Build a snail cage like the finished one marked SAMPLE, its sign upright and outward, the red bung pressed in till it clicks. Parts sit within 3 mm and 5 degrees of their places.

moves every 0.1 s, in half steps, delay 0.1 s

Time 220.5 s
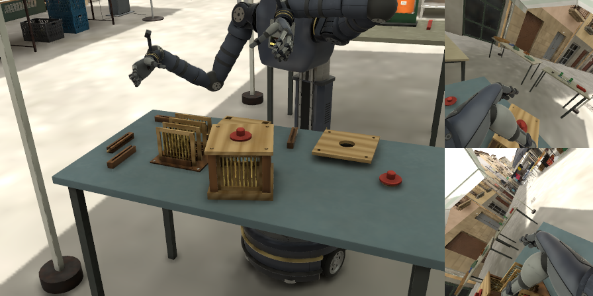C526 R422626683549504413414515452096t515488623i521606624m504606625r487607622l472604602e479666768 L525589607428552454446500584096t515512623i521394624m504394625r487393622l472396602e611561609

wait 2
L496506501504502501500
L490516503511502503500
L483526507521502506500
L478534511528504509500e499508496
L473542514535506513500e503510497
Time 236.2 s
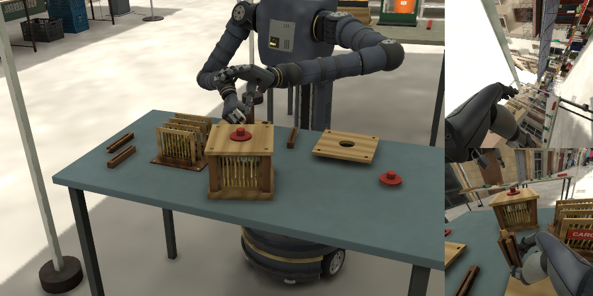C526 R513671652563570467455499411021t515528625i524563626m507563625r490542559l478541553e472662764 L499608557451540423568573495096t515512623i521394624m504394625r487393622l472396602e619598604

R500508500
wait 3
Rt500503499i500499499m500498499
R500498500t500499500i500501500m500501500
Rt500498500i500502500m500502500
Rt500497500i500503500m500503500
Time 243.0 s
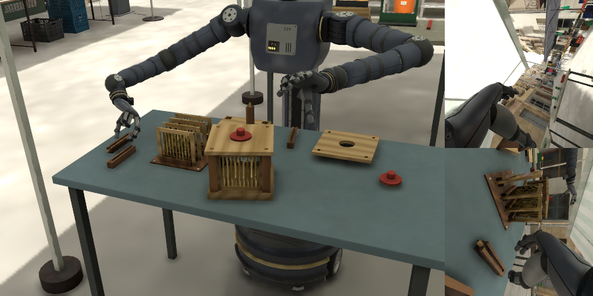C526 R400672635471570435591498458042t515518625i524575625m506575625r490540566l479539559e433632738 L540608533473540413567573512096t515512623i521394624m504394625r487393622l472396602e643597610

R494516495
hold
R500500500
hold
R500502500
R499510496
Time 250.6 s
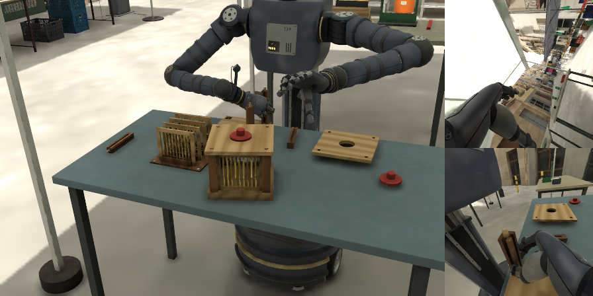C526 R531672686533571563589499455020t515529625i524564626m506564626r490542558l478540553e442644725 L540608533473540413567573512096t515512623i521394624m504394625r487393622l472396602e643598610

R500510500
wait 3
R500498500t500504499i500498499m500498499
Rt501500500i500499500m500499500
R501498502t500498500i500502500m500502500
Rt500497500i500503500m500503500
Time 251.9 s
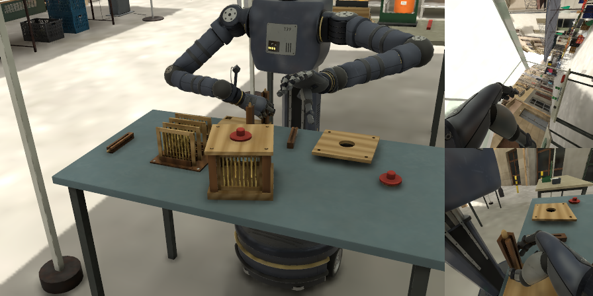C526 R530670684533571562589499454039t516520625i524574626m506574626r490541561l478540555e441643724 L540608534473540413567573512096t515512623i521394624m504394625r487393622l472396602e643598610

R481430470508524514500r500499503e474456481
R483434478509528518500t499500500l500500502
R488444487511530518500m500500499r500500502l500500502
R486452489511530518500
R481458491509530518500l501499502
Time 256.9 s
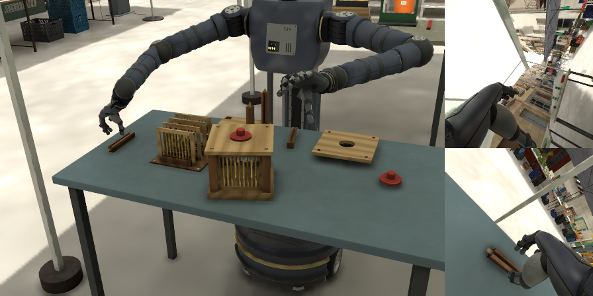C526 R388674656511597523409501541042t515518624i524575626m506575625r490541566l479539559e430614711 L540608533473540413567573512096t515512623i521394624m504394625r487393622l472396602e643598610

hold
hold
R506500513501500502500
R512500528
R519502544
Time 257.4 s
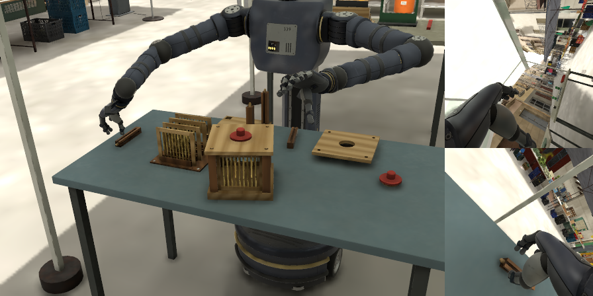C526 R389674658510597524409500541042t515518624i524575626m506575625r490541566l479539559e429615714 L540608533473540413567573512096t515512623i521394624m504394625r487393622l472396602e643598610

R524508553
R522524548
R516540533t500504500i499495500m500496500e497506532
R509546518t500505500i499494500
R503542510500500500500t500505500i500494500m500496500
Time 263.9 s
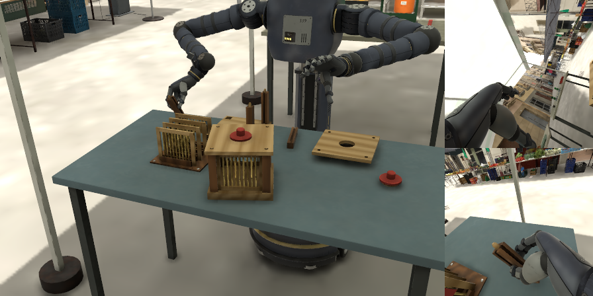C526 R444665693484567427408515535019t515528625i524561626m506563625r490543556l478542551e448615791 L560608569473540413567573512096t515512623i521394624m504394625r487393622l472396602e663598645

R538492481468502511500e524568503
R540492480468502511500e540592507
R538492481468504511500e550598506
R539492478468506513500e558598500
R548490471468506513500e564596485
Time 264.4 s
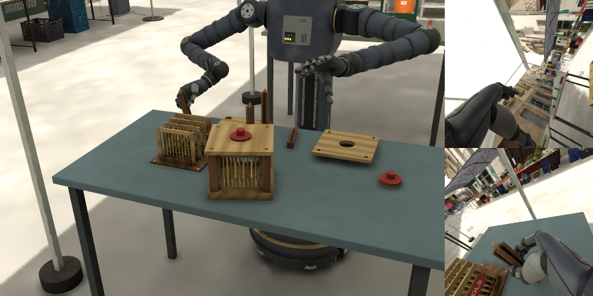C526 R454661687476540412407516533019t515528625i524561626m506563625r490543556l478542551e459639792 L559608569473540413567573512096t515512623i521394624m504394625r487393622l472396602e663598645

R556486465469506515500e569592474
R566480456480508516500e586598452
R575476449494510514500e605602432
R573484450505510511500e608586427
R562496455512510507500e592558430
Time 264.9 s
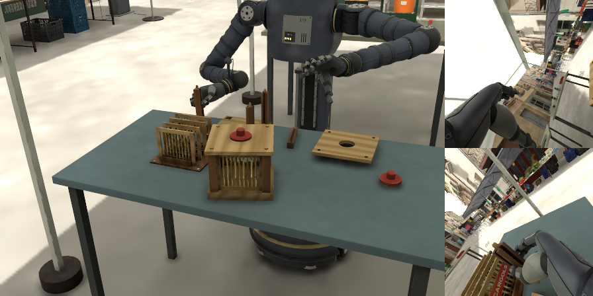C526 R471656675465521409408509537019t515528625i524561626m506563625r490543556l478542551e484664778 L559608569473540413567573512096t515512623i521394624m504394625r487393622l472396602e663598645

R541508469509508504500
R520522484505504503500
R507522494
R502512499
hold
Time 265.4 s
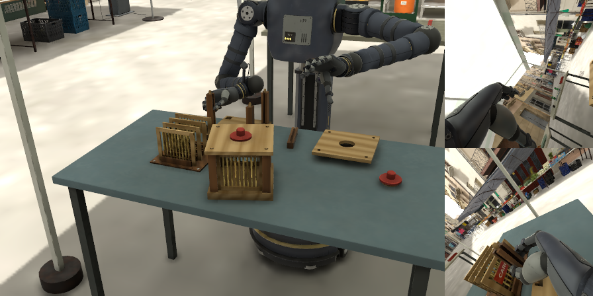C526 R479660669460526412410504543019t515528625i524561626m506563625r490543556l478542551e493669771 L559608569473540413567573512096t515512623i521394624m504394625r487393622l472396602e663597645

hold
R500500500
hold
hold
R499504502
R499508502499500498500
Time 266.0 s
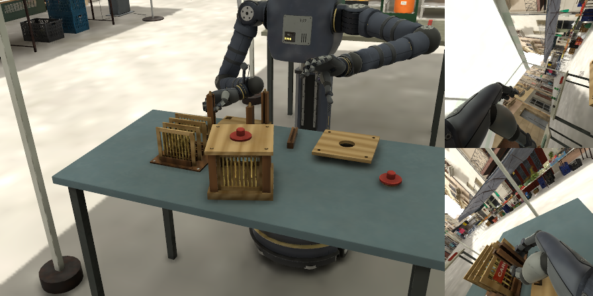C526 R479660669460525412409504542019t515528625i524561626m506563625r490543556l478542551e492669771 L559608569473540413567573512096t515512623i521394624m504394625r487393622l472396602e663597645

R498510501
R498510501
R500510500
R500510500
R500512500
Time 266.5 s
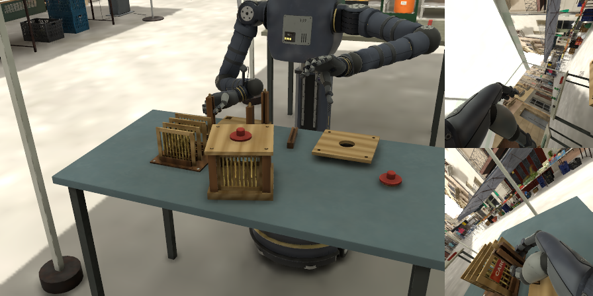C526 R479663670460526412410505542019t515528625i524561626m506563625r490543556l478542551e493669772 L560608568473540413567573512096t515512623i521394624m504394625r487393622l472396602e663597645

R500512500
R500510500
R501510502
R501512502
R500512500
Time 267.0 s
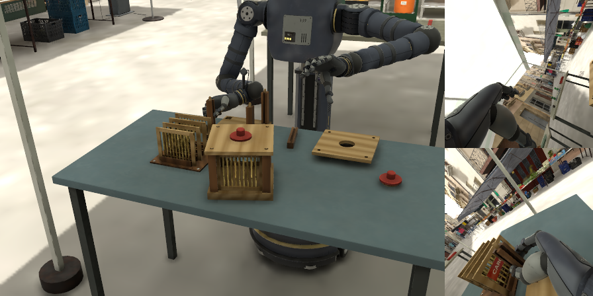C526 R479666670460526412409505542019t515528625i524561626m506563625r490543556l478542551e494669773 L560608568473540413567573512096t515512623i521394624m504394625r487393622l472396602e663597645

hold
hold
Rt501510498m500498500
hold
Li501500500m501500500r500516501l500505502
Li502500500r500544493l502529507
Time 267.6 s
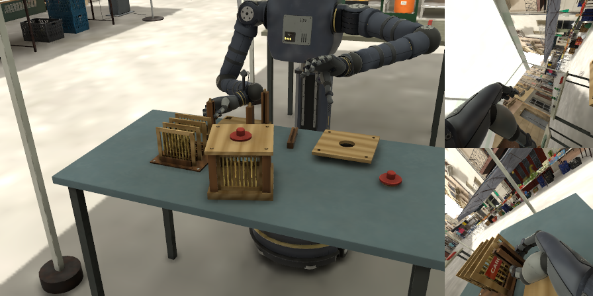C526 R479667670460526412410505542019t515528625i524561626m506563626r490543556l478542551e494669773 L560608569473540413567573512096t515512623i521394624m504394625r487398622l472397603e663597645

Li502500500m502500500r502561465l506557491
Lr503546448l507557463
Lr502517459l504530455
Lr501503483l500506469
Lr500500497l500500491
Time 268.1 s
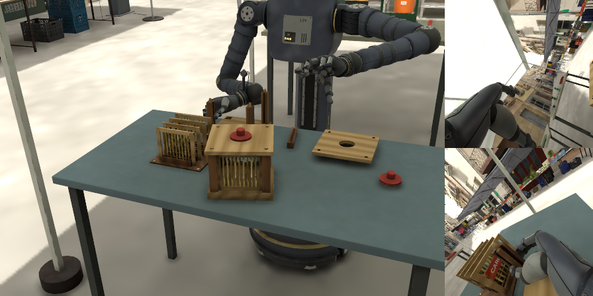C526 R479667670460526412410505542019t515528625i524561626m506563626r490543556l478542551e494669773 L560608569473540413567573512096t515512623i523394624m506394625r490460570l478461564e663597645

Rt501508498i499493498 Lt500498501i500504501m500502500r500500496l501500496
Rt500504499i500497499m500499499 L498512515501502496500t500489501i500514501m500511500
R500498500t500499500i500501500m500501500 L497526534500504492500t500489501i500514501m500512500
Rt500498500i499502500m500502500 L497542555500504487500t500487500i501511500m500512500
Rt500497500i499503500m500503500 L496558572502506485500t500488500i501511500m500512500
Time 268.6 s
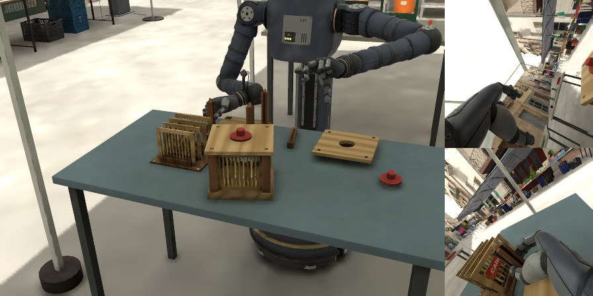C526 R479667670460526412409505542022t515526625i524563626m507564626r490543556l478542551e494669773 L559614576473542413572569511077t515500624i523410626m506406625r490460567l479461560e665598646

Rt500496500i500504500m500504500 L496564580501508483500t500487500i500511500m500512500
R501498502t500492500i500512500m500510500r500499502l500499502 L497564582501510481500t500486500i500511500m500512500
R504490515i500511500m500509500r501497504l501497503e492498509 L495566583502510479500t500495500i500505500m500507500e510502505
R511478532i500507499r500498506l500498505e493498519 L494566581502510479500t500497500i500504500m500505500e505502503
R508450535506502500500t500499499e504500513 L494564581500512479500t500497500m500504500e502506501
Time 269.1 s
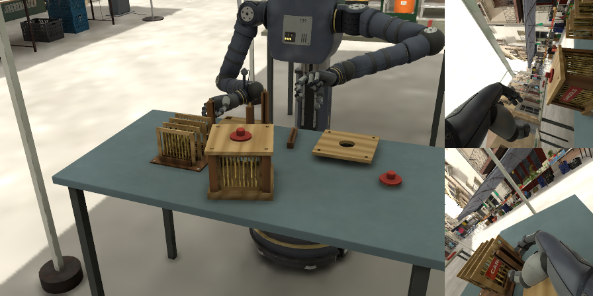C526 R480665673460526412410505542042t515518625i524575626m507575626r490540561l479539555e493669776 L558632598474548416584554505048t515485624i524423626m506422625r490460567l479461560e669600648

R500418529515502502500l500500502e515506496 L497566582500512479500t499500500m500501500
R484402509520500505500r500500502l501500502 L499568582500514477500t500492499i500505499m500505499r500500498l500499499
R469400488523498506500r500500502 L498568580502514477500t500498500i500501500m500501500r500500499
R457400481523492508500r500500502l501500502e486490437 L496566580502514477500i500499500
R451402483520486511500r500500502l500500502e471480450 L495562583503516474500l500500501
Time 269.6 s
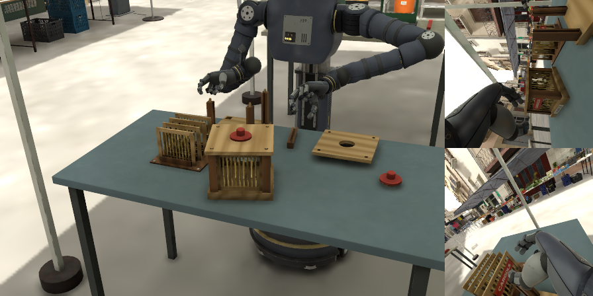C526 R474640674461540417409493540042t515518624i524575625m507575626r490540565l479539558e492668765 L557651621474554420593535493040t515481624i524426625m506425625r490460566l479460559e667604648

R449404488516482512500e445466460 L497556588503516474500t500501500
R446406493514480511500e434458467 L497550590505516474500
R448416494509482508500e441460476 L494542593508516471500
R455430494506486505500e451462481 L494536595510514470500
R466448497503490503500 L495538583509512472500
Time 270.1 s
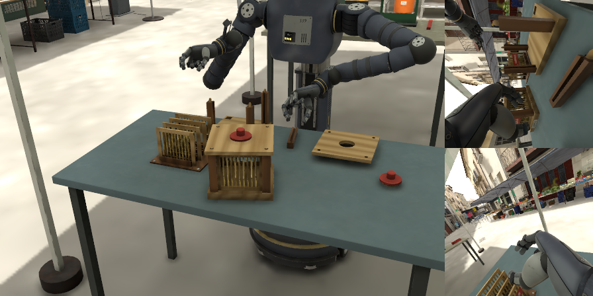C526 R461616672471547416404482523042t515518624i524575625m507575626r490540566l478539560e477658757 L556665647478564427597510480042t515482624i524425625m506425625r490460566l479461560e657607643

R475462499503492503500 L495542560506510477500
R485478500 L496542530504508486500e464512490
R496492499 L495538506e481506493
L497522497502500499500e493506498
L499508498
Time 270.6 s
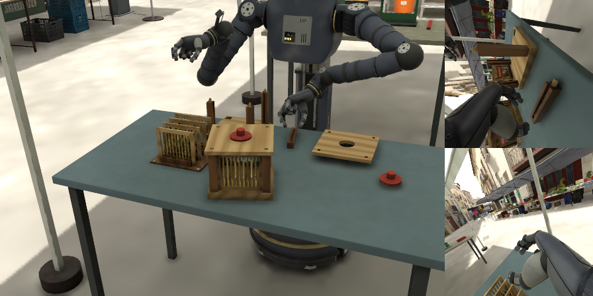C526 R457611672473548416404480519042t515518624i524575625m507575626r490540566l478539560e473655755 L555675655482569430597500475042t515482624i524425625m506425625r490460566l479461560e649610640

hold
hold
L498508494
L499520490
L497532484
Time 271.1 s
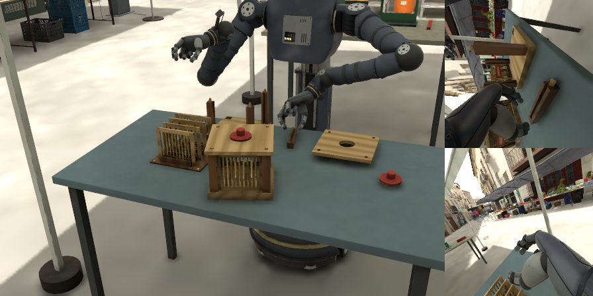C526 R457611672473547416404480519042t515518624i524575625m507575626r490540566l478539560e474655755 L555677654482569430597500475042t515482624i524425625m506425625r490460566l479461560e649611641

L495538483502502499500t500496500i500504500m500504500
L496536485t500495500i500505500m500505500
L497530488500500500500t500495500i500505500m500505500
L497522490t500496500i500505500m500505500
L498514494t500496500i500505500m500505500
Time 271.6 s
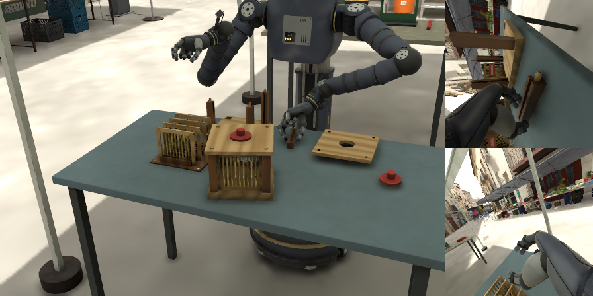C526 R457611672473547416404480519042t515518624i524575625m507575626r490540566l478539560e474655755 L554686650482570431597500474030t515476624i524431625m506431625r490460566l479461560e648615641

L499506498t500496500i500505500m500505500
Lt500496500i500505500m500505500
L502502499t500496500i500506500m500505500
Lt500501500i500506500m500501500
Lt500496499i500502499m500502499l500500499
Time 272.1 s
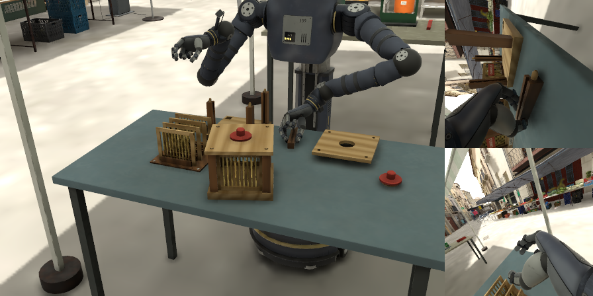C526 R457611672473547416404480519042t515518624i524575625m507575626r490540566l478539560e474655755 L553686650481570431597500474022t515474625i524437626m506437626r490460566l479461560e649615642

Lt501490497i500503498m500503498r500500498l500500498
Lt501485496i499504498m500505498r500500497l501500497
Lt501487497m500505498r500500497
Li499506499m500506498r500500497l501499497
Lr500500497
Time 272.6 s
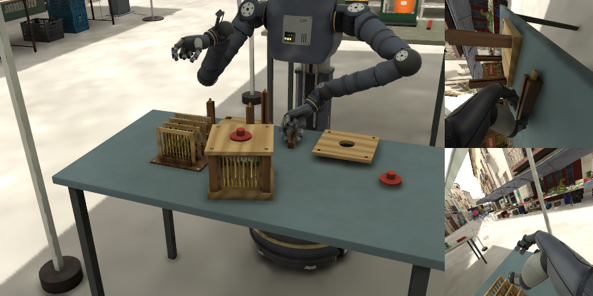C526 R457611672473547416404480519042t515518624i524575625m507575626r490540566l478539560e474655755 L554687650481570431597500474020t515472624i523437625m506437625r490460562l479460556e649615642

L499498498r500500497l500500498
L498478499502498501500r500500497l500500498
L494454500505496503500t501490498i500505498m500505498l500500498e502472493
L485434504513490509500t501492498i500504498m500504498r500499498l500499498e499464490
L476424505523484514500r500499498l500499498
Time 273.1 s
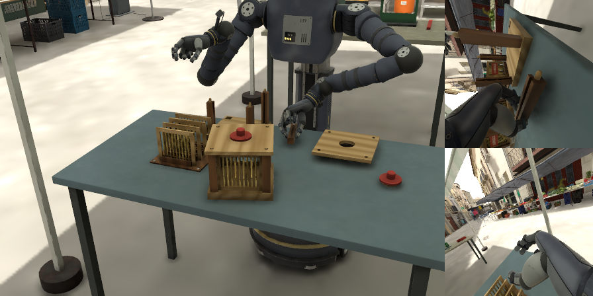C526 R457611671473547416404480519042t515518624i524575625m507575626r490540566l478539560e474655755 L552678650482573434598505478020t515472624i524437625m507437625r490460558l479459553e649611641

L472430504527482515500t501490498
L472440504527482515500t501489497i499505499m499505498r500499499l500499499
L471446508526480517500t501488497
L468450511526480517500r499498499
L464456519528482517500i499506498e472494491
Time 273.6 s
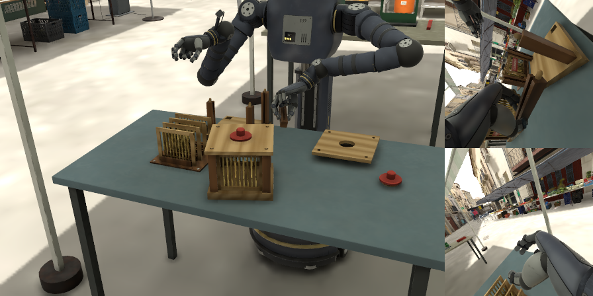C526 R457611672473547416404480519042t515518624i524575625m507575626r490540566l478539560e474655755 L544662653480585451597523500020t516472624i524437625m506437625r490458556l478458551e647607639

L459460522528482517500e464496490
L455462530527482515500
L452466537527482515500
L446470545527482515500
L442474550530484516500e427526498
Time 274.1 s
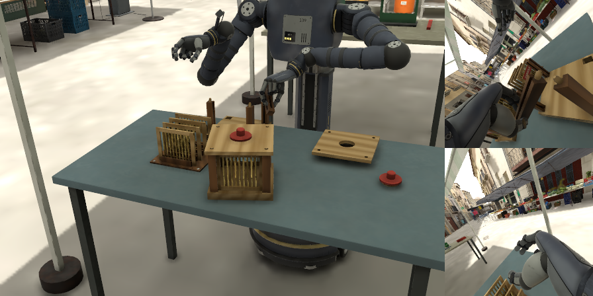C526 R457611672473547416404480519042t515518624i524575625m507575626r490540566l478539560e474655755 L531652662473592471591534525020t515472624i524437625m506437625r490457556l478458551e633609637

L437476556530484516500e419524501
L436480558527482515500
L436484560527482515500
L441490561529484514500t500492498i500504499m500504499
L448496557529482514500e431542526
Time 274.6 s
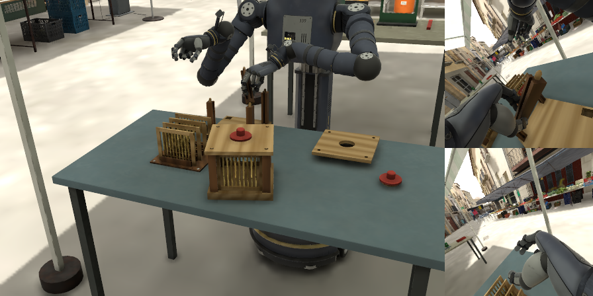C526 R457611672473547416404480519042t515518624i524575625m507575626r490540566l478539560e474655755 L513647679463593492580536549020t515472624i524437625m506437625r490457556l478458551e610619640

L452502551529482514500e438542531
L460508547529482514500e451546533
L467514543529482512500
L473518537529480512500
L478524533529480512500
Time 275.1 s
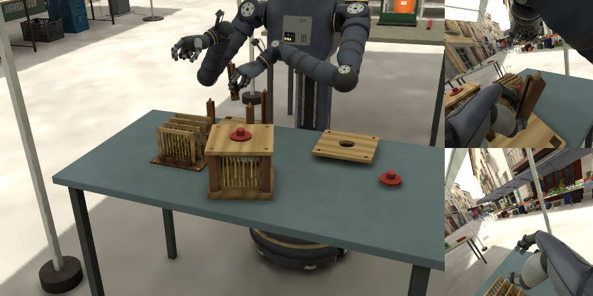C526 R457611672473547416404480519042t515518624i524575625m507575626r490540566l478539560e473655755 L501650693451587510564528571020t515472624i524437625m506437625r490457556l478458551e597632649

L486532529528480511500
L491540526529480508500
L493544525530482510500e509548537
L494546523528482511500e513546536
L495546520526482509500e513544536
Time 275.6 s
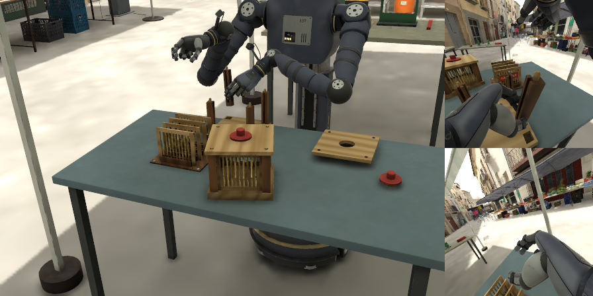C526 R457611672473547416404480519042t515518624i524575625m507575626r490540566l478539560e474655755 L498660700440577522547511587020t515472624i524437625m506437625r490457556l478458551e597647660

L496546516521486506500
L497542511514492504500
L500536506507496502500
L501524502
L500510500
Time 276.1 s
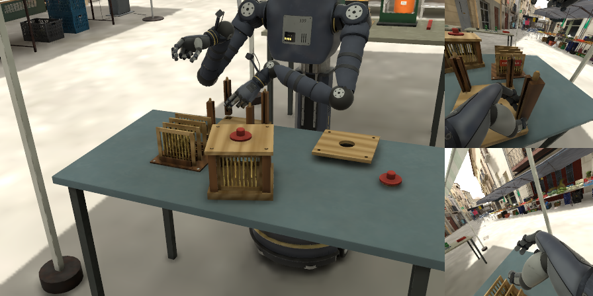C526 R457611672473547416404480519042t515518624i524575625m507575626r490540566l478539560e474655755 L497671703435572526540503592020t515472624i524437625m506437625r490457556l478458551e601654666

hold
hold
L500500500
L500504500502498501500
L500510500504496501500
L502512499t502491498i499504499
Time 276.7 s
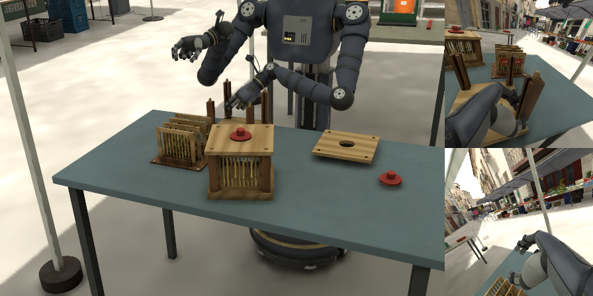C526 R457611672473547416404480519042t515518624i524575625m507575626r490540566l478539560e474655755 L497672703435571526539501592020t515472624i524437625m506437625r490457556l478458551e601655667

L500510500502498501500
L500510500
L500510500e500500500
L502510501e499498498
L502510499
